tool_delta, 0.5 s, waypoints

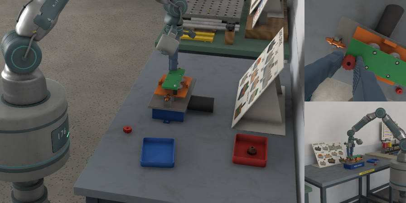R 96 796 1822, 1 100 0, -9 0 -100, 26. Base. Camera 941, 1 46 89, 100 -2 0

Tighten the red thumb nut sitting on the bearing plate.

R488492500500499637474 B500500500
